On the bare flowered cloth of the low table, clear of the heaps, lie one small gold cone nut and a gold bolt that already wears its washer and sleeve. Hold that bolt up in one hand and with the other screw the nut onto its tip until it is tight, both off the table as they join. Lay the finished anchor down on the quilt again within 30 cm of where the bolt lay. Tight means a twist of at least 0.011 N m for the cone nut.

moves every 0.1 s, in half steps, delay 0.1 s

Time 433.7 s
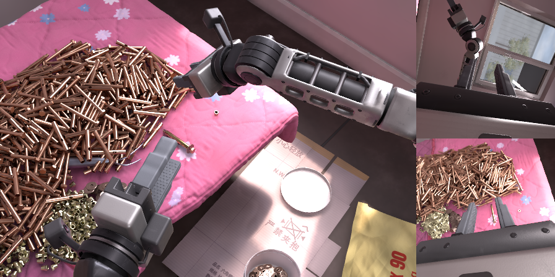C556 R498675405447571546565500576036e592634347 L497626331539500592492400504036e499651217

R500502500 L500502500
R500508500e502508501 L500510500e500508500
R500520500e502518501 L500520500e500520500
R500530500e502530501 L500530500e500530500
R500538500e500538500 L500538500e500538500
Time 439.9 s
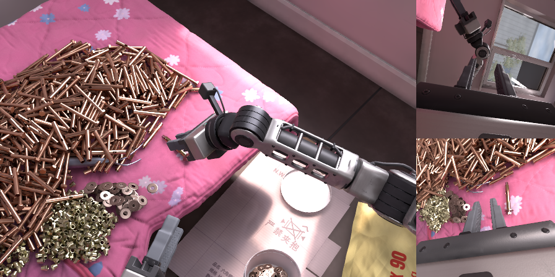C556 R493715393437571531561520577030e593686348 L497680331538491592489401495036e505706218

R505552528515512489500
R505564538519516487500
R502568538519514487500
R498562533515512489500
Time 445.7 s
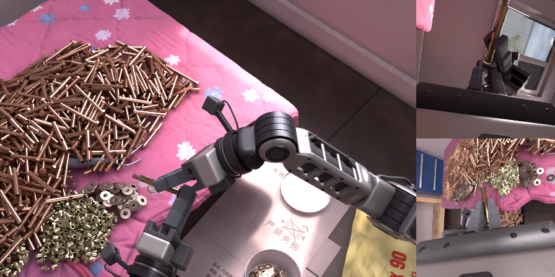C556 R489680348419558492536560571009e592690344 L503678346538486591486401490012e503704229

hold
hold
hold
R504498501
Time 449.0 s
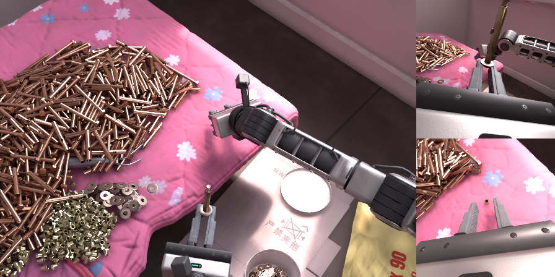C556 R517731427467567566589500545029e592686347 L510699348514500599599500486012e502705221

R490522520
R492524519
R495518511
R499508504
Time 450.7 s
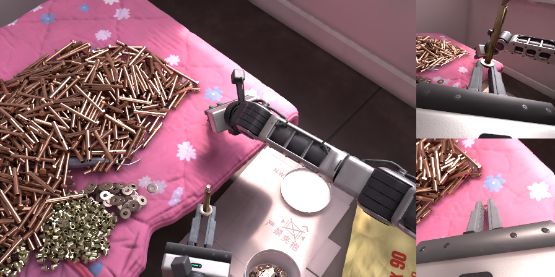C556 R515729430466567565589500546010e590684348 L510699348514500599599500486012e502705222

R489416453500462500500e567494523
R488412435498446499500
R485412421498438499500
R485412414498432499500
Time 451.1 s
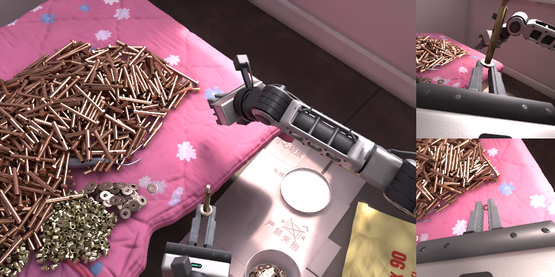C556 R513711418448568551570500571010e604681354 L510699348514500599599500486012e502705221

R486414409498430499500
R487416407498428499500
R487418405498426499500
R490422404500426500500
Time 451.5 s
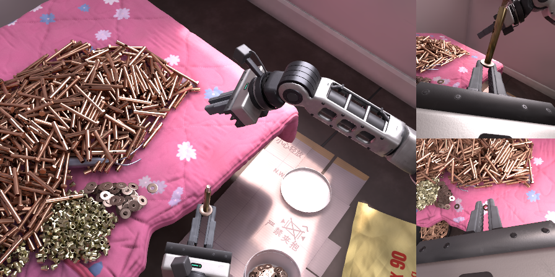C556 R510693398430569518525500597010e610674358 L510699348514500599599500486012e502705221

R494428402500426500500
R495436403498426499500
R495442403498426499500
R495448403498426499500
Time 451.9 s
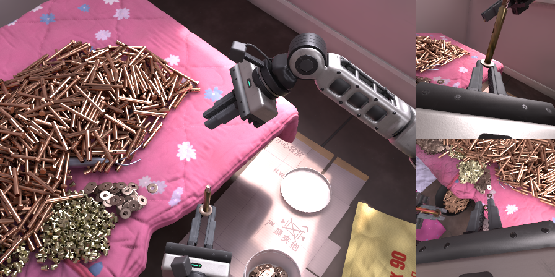C556 R509678377432570478470500595010e604668361 L510699348514500599599500486012e502705222

R499454406501428498500
R502460408501428498500
R503468409500428500500
R504478419500436500500e444476492
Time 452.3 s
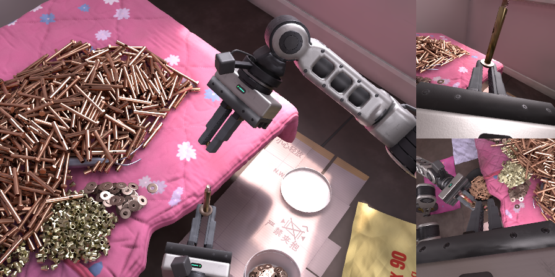C556 R509668356454571446424500565010e591663360 L510699348514500599599500486012e502705222

R503488434500448500500e461472497
R500502458498466503500e481484499
R500514480495482504500e498498499
R500518493495494504500e505500503
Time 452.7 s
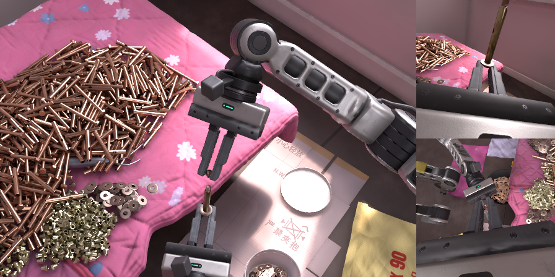C556 R509667344474569433407499536010e585659360 L510699348514500599599500486012e502705222

R500514497e510502503
hold
hold
hold
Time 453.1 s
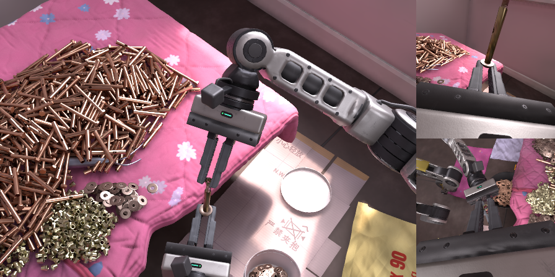C556 R509669343474568431406499535010e587660360 L510699348514500599599500486012e502705221

R500502503
R502506501499500502500
R502508501497502500500
R502508501
R500508500
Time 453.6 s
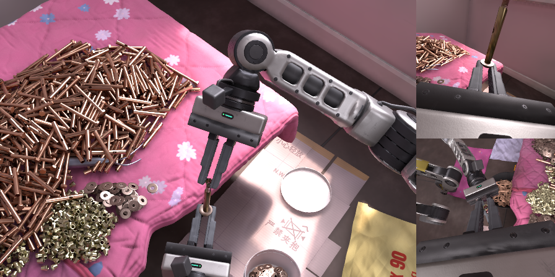C556 R509670343473567431406499535010e588661360 L510699348514500599599500486012e502705221

R500508500
hold
R500502500500504500500
R500502500500516500500
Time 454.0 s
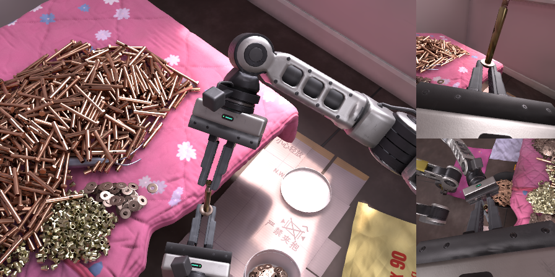C556 R509672344473567431407499536010e588661360 L510699348514500599599500486012e502705221

R499502502499530502500
R499500502499538502500
R497500500500538500500
R497500500500538500500
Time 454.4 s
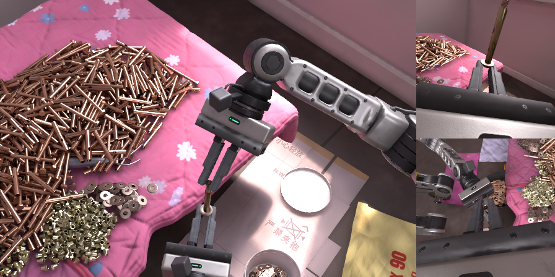C556 R509672344457567439417498556010e597665361 L510699348514500599599500486012e502704221

R499500502498538499500
R499500502498536499500
R499502502500536500500
R499502502500538500500
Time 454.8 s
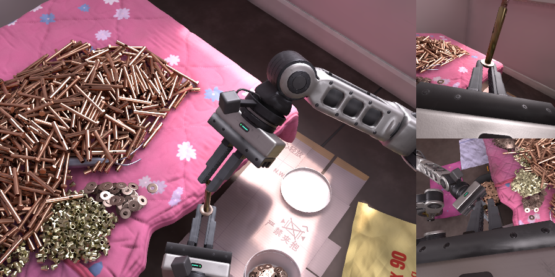C556 R509672344442567454437499577010e606667361 L510699348514500599599500486012e502704221

R499502502498538499500e532498503
R499502502497538500500
R499500502499534502500
R500498500500520500500
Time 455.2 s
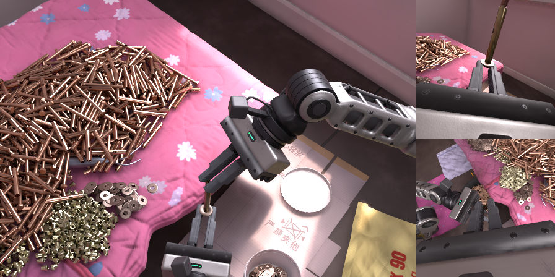C556 R508672344430566472462499592010e612667362 L510699348514500599599500486012e502705221

hold
hold
R500500500498500499511
hold
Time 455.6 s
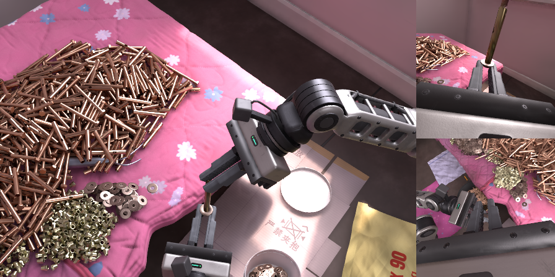C556 R508672344429566476467499594010e612667362 L510699348514500599599500486012e502705222

hold
hold
L500500500499500502500
L492500497496500509500
R502500501501502498500 L480500493492500519500
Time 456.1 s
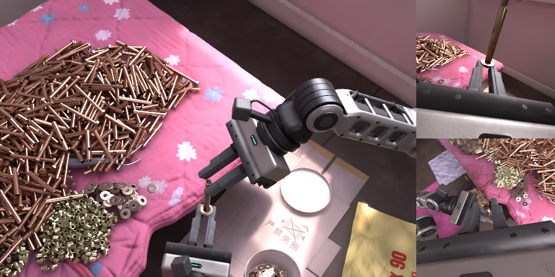C556 R508672344429566476467500594021e612667362 L510699348514501599599501486012e503705221

R502500501500502497500 L473500490489502526500
R499502502498502496500 L468496487487502532500
R499502502498502496500 L465492487484502536500
R500500500499502494500 L464492489484502536500
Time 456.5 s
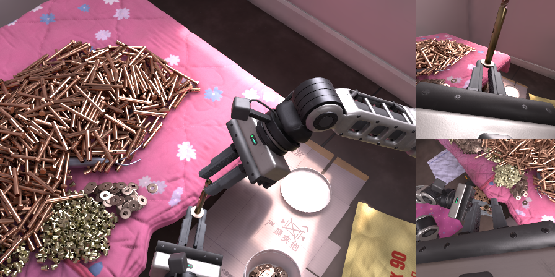C556 R508672345430568476469501595021e611666362 L504698345514513598596521484012e499704220

R500500500 L467488488486502537500
R500502503498500496500 L467486488487502535500
R500502503498500496500 L468484490486502534500
R500502500498502496500 L471482489486502534500
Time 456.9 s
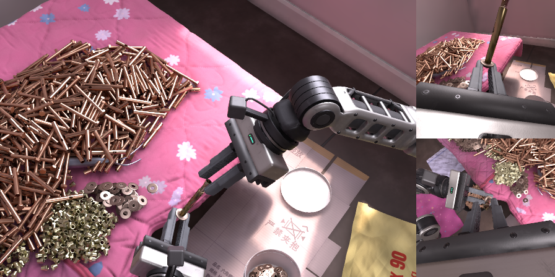C556 R509672345432570476469503595021e610666362 L496696343510527596587544479012e492699221

L477482491488502531500
R500500500500500497500 L482486494491500523500
L490492497495500511500
hold
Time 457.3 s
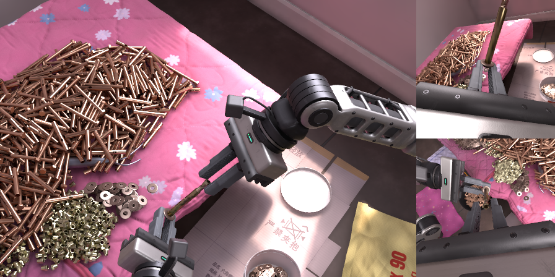C556 R509672345434571476470504595021e609665362 L491692341504536593576559474012e488695222

hold
hold
R499502502500500500479
R500502503494506498500
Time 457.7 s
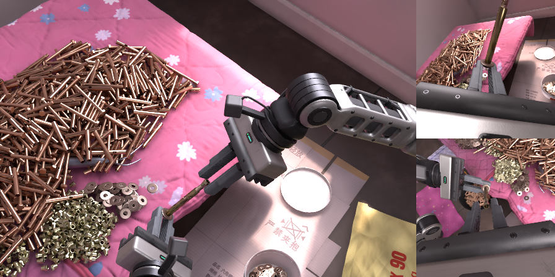C556 R508672345434571476470504595010e609665362 L491692341504537593576559474012e487695222

R500502503471530489500
R500500500446558479500
R500500500434572475500
R500500500431574476500
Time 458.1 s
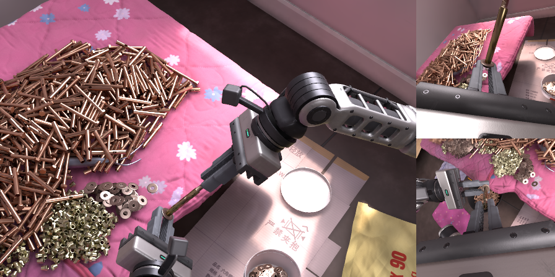C556 R509672345434571476508539592010e609666362 L491692341504536593576559474012e487695222

R500502500431572476500
R500500500431572476500
R500500500430574475500
R498500499430574475500
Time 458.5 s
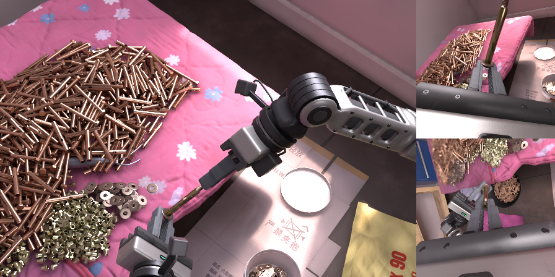C556 R509673345434571475558569542010e608668361 L491692341504537593576559474012e487695222

R498500499431574476500
R500500500431572476500
R500500500431572476500
R500500500430574475500e498502499
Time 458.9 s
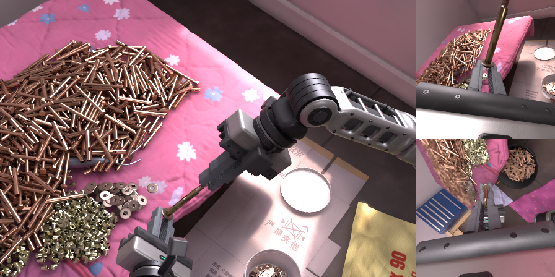C556 R509673345433570476574559469010e607670360 L491692341504537593576559474012e487695222

R498500499431574476500
R498500499436568476500
R500500500459542485500
R500500500486514495510
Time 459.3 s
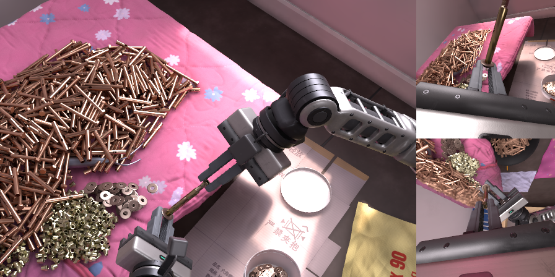C556 R509673345433571475554523419010e607671360 L491692341504536593577559474012e487695222

hold
hold
R500502500500500500500
R500502500506496502500
R500500500532466513500
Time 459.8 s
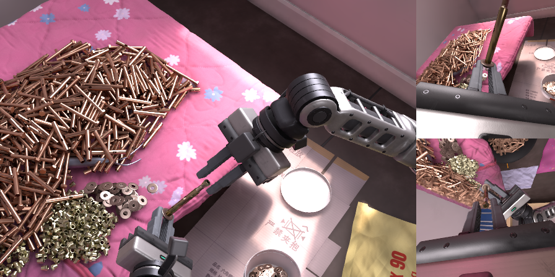C556 R508673345433571476554523419020e607671360 L491692341504537593576559474012e487695222

R500498500560434523500
R500500500575422526500
R500500500576420527500
R500500500576418527500
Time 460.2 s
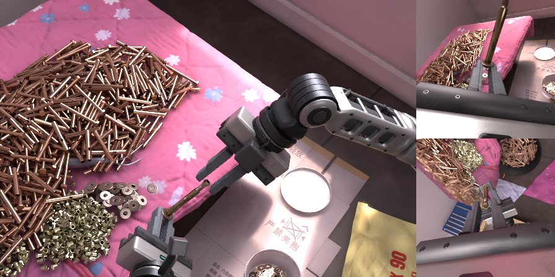C556 R508673345433571476574560470020e608669361 L491692341504537593576559474012e487695222

R499500502576418527500
R500500500575418529500
R502500501575418529500
R500500500578418529500
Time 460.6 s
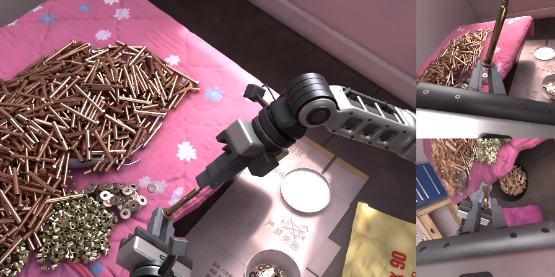C556 R508673345434571475553568551020e609668361 L491692341504537593576559474012e487695222

R500500500578418529500
R500500500576418527500
R500500500576420527500
R500500500575420529500
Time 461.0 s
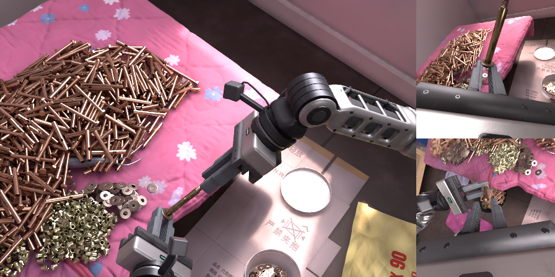C556 R508673345434571475493527596020e609666362 L491692341504537593576559474012e487695222

R500500500577418530500
R500500500578418529500
R500498500576418527500
R500500500576418527500
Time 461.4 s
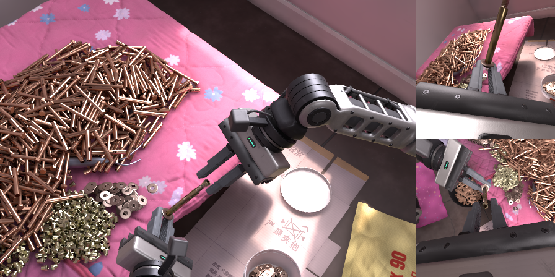C556 R508673345434571476439467572020e610665363 L491692341504537593576559474012e487695222

R500502500578420529500
R500500500578420529500e507488505
R500498500576418527500
R502500501576418527500
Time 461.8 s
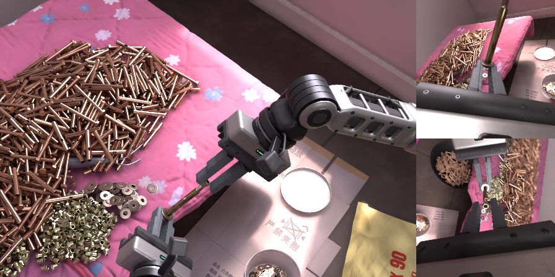C556 R508673345434571476428431496020e610663363 L491692341504537593576559474012e487695222

R500500500575418529500
R500500500575418529500
R500500500572424527500
R500500500544454517500
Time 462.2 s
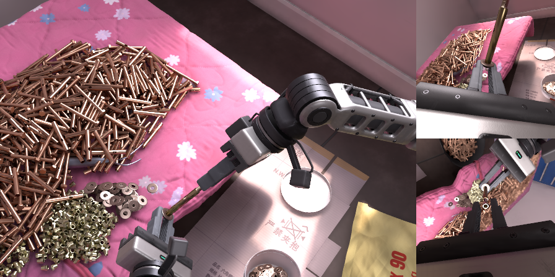C556 R509673346433571476468444424020e611662364 L491692341504537593576559474012e487695222

R500500500515484506500
R500500500
hold
R500500500500500500480
hold
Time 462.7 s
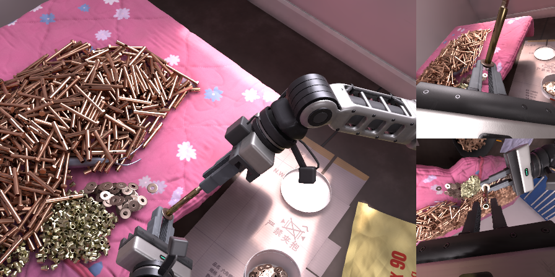C556 R508673345433571476482453413020e611662364 L491692341504537593576559474012e487695222

R498500499
hold
R498500499494506498500
R500500500467534488500
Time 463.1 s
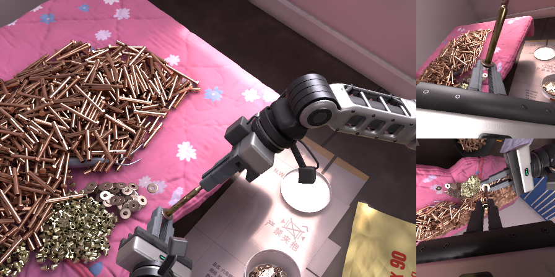C556 R508673345433571476481453414010e611662364 L491692341504536593576559474012e487695222

R498500499439564479500
R498500499427578472500
R498500499425582471500
R500502500424582473500
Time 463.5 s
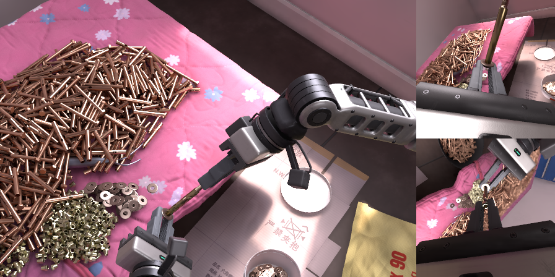C556 R508673345434571476440431460010e610663363 L491692341504536593577559474012e487695222

R500502500424582473500
R500500500422582471500
R498500499424582473500
R498500499424582473500e500500500
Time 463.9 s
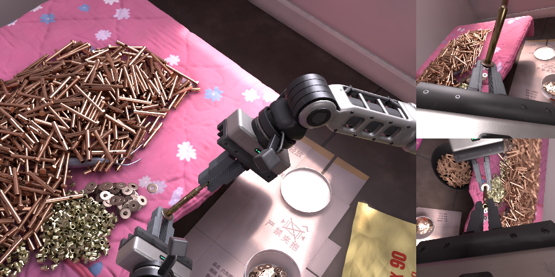C556 R508673345434571476427447543010e609665363 L491692341504537593576559474012e487695222

R498500499424580473500
R498500499424580473500
R498500499424582473500
R498500499424582473500
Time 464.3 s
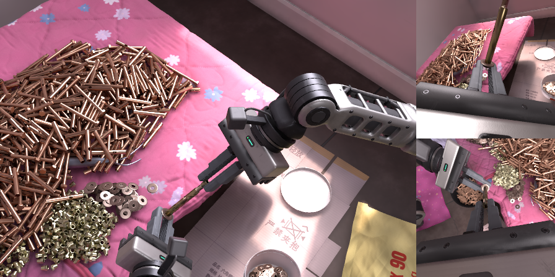C556 R508673345434571476466500594010e609665362 L491692341504536593577559474012e487695222

R500502500424582473500
R500502500424582473500
R498500499424582473500
R498500499424582473500
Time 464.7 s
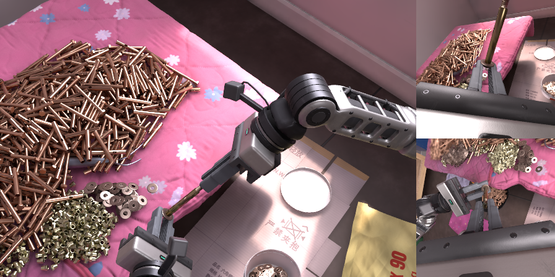C556 R508673345434571476529554579010e608667362 L491692341504537593576559474012e487695222

R498502499424582473500
R498502499423582474500
R498500499423582474500
R500500500422580471500
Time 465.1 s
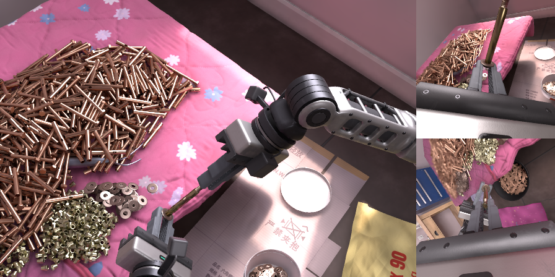C556 R508673345433571476571570507010e608670361 L491692341504537593576559474012e487695222

R498502499422580471500
R498502499424582473500
R498500499430576475500e500504497
R500500500454548485500
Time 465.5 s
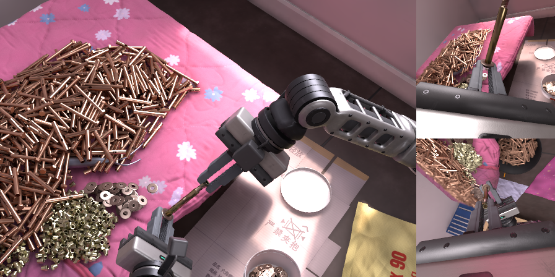C556 R508673345433571476563536431010e606671360 L491692341504537593576559474012e487695222

R500502500483518496510
hold
hold
hold
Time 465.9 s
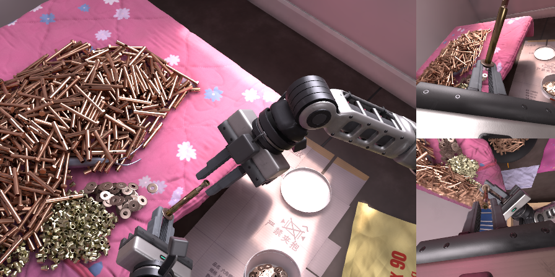C556 R508673345433570476553523418020e607671360 L491692341504536593576559474012e488695222

R500498500506494502500
R500498500532466510500
R500500500561434521500
R500500500573420528500
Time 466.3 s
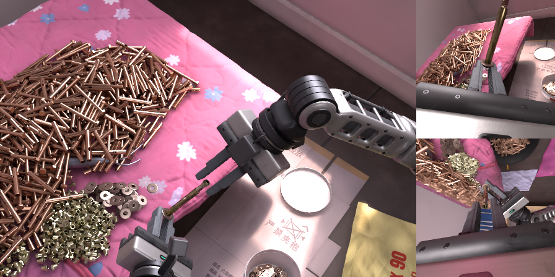C556 R508673345433571476565539434020e607670360 L491692341504536593576559474012e488695222

R500500500576418527500
R500500500578420529500
R500500500578418529500
R500500500576418527500
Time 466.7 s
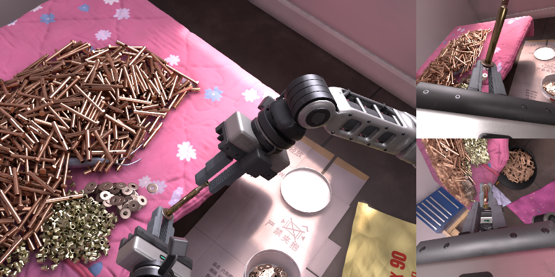C556 R508673345433571476570570512020e608669361 L491692341504537593576559474012e488695222

R500500500575418529500
R500500500575418529500
R500500500576420527500
R500500500578420529500
